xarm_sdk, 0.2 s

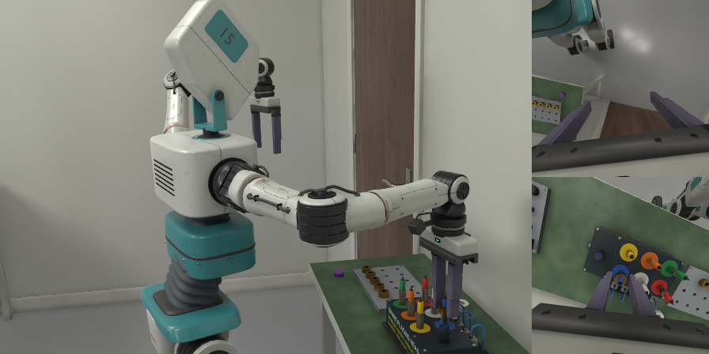R 358 -543 112, 0 0 -100, 15 99 1, 35. L 360 255 343, 0 0 -100, 0 100 0, 128. Base. Camera -417 -1294 652, 43 87 -23, 89 -45 -5
right.set_servo_cartesian([358.0, -543.3, 111.6, 179.7, 0.2, 171.5])
right.set_gripper_position(234)
left.set_servo_cartesian([359.5, 254.9, 343.5, -180.0, 0.1, -179.9])
left.set_gripper_position(850)
base.move(0.0, 0.0, 0.0)

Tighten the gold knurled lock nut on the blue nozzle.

right.set_servo_cartesian([358.0, -543.4, 111.5, 179.7, 0.2, 171.5])
right.set_gripper_position(114)
left.set_servo_cartesian([359.7, 254.9, 343.3, -180.0, 0.1, -179.9])
base.move(-0.1, 0.0, 0.0)
